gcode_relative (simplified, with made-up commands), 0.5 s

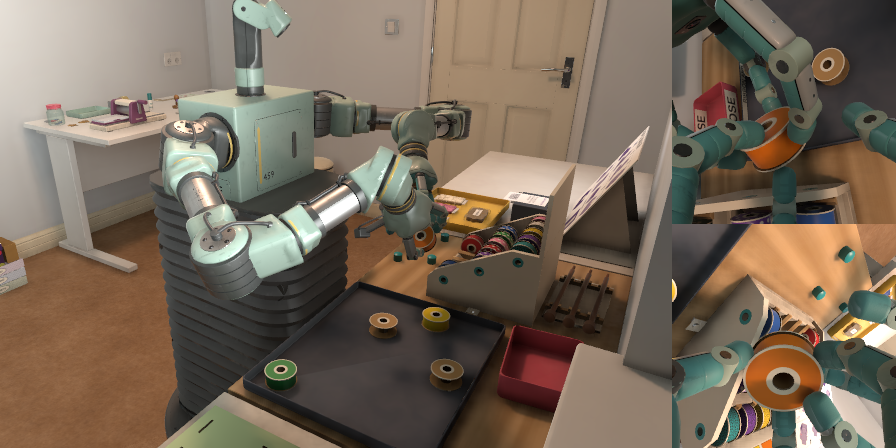R 473 -22 167, -2 70 -71, -28 68 68, 48, tips 0 -32 146, 28 16 146, -28 16 146. L 451 3 177, 39 -64 -65, -92 -29 -26, 52, tips 0 53 147, 21 -12 147, -21 -12 147. Base. Camera 862 -910 594, -51 77 -39, 83 55 1

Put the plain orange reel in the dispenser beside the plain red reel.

T1 G91 G1 X0.0 Y0.0 Z0.0 A0.2 B0.0 C0.0 S33.5
T2 G91 G1 X0.0 Y0.0 Z0.0 A0.0 B0.0 C0.0 S47.3
T2 M100 (index) -3.0 1.6 1.0
T2 M100 (middle) 3.4 1.7 0.5
